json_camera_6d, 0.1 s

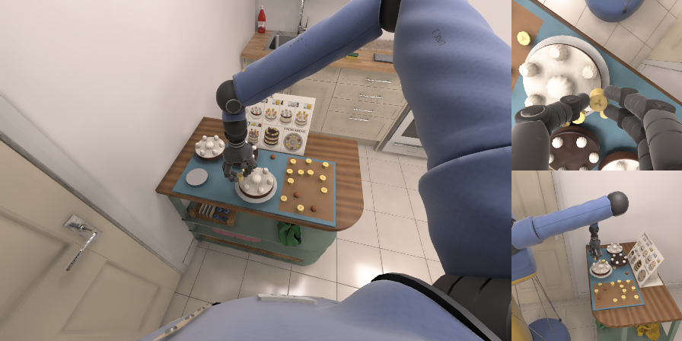R -65 18 839, 0 62 78, -96 22 -17, 19, tips 0 -21 176, 15 19 177, -15 21 178. Base. Head -8 51. Camera 1636, 0 -62 -78
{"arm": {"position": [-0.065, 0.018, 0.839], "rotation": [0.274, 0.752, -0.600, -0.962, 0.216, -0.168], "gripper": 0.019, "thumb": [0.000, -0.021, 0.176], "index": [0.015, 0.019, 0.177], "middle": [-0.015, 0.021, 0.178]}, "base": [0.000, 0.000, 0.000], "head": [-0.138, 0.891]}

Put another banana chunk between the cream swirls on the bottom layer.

{"arm": {"position": [-0.059, 0.019, 0.841], "rotation": [0.282, 0.750, -0.599, -0.959, 0.221, -0.175], "gripper": 0.004, "thumb": [0.000, -0.017, 0.175], "index": [0.015, 0.017, 0.176], "middle": [-0.015, 0.016, 0.177]}, "base": [0.000, 0.000, 0.000], "head": [-0.138, 0.891]}
